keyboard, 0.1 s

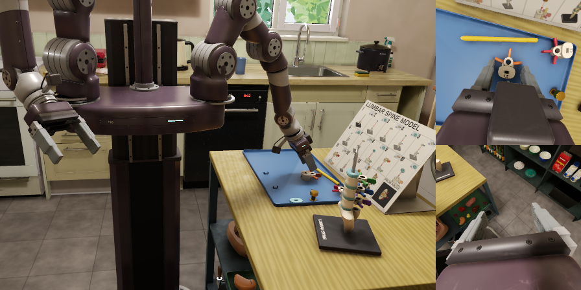R -294 324 757, 65 62 -44, -47 -13 -87, 94. L 364 561 1282, 51 85 11, 21 0 -98, 59. Base. Camera 627, 2 36 93, 100 -4 0

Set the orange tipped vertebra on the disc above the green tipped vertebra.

L> a1 f10
